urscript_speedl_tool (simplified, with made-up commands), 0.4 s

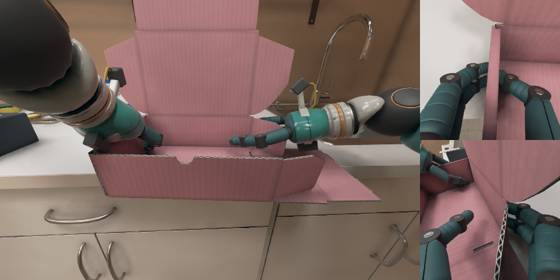R 66 122 302, -90 29 32, 36 7 93, 40, tips 0 -33 145, 12 25 144, -12 23 144. L -145 137 286, -5 69 73, 100 6 0, 3, tips 0 15 144, 12 -6 147, -12 -5 147. Base. Head -3 24. Camera 1072, 0 40 92, 100 0 0

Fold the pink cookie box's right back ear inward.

right: speedl(in_tool([-0.014, 0.048, -0.061, 0.08, 0.00, -0.03]), a=5)
right: rq_move(165)
right: set_thumb([0.000, 0.000, 0.000])
right: set_index([0.000, 0.014, 0.004])
right: set_middle([0.000, 0.025, 0.009])
left: speedl(in_tool([0.015, 0.003, 0.017, 0.07, -0.01, -0.05]), a=5)
left: rq_move(254)
left: set_thumb([0.000, 0.000, 0.000])
left: set_index([0.000, 0.003, -0.001])
left: set_middle([0.000, 0.000, 0.000])
set_base([0.000, 0.000, 0.000])
set_head([0.00, 0.00])
